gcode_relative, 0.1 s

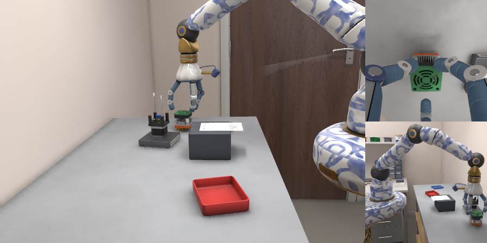R 404 -438 84, 0 1 -100, 89 45 1, 56, tips 0 -21 147, 18 10 147, -58 33 146. Base. Camera 699 593 322, -24 -94 -26, -97 26 -4

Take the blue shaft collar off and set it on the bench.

G91 G1 X0.0 Y0.0 Z0.8 A0.0 B0.0 C0.0 S56.4
